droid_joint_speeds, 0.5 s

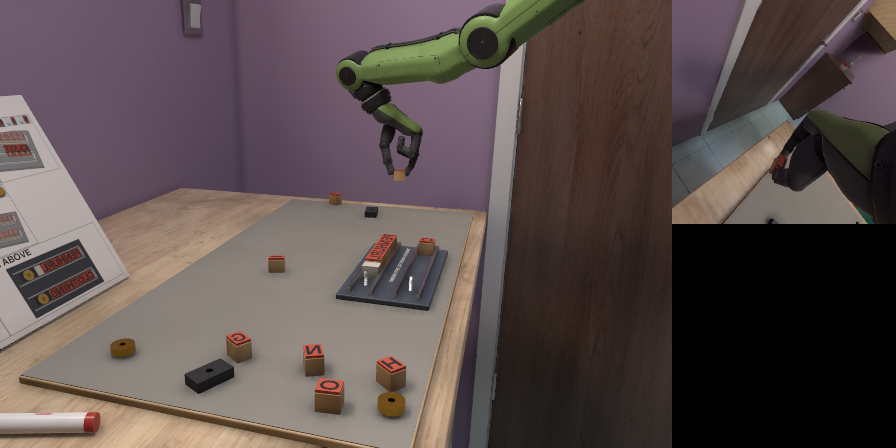R joints 45 23 36 -114 138, 482 -420 90, 2 14 -99, -95 -31 -6, 9, tips 15 29 124, 15 63 125, 7 45 63, -10 42 56. Torso joints 889. Base. Camera 282 734 320, 27 -92 -29, -96 -28 0

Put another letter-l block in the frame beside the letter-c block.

[-0.47, 0.15, 0.79, 0.01, -0.58, 1.00, 0.000, 0.000, 0.000, 0.000, 0.000, 0.000, 0.000, 0.000, 0.000, 0.000, 0.000, 0.000, 0.000, 0.000, 0.000, 0.000]
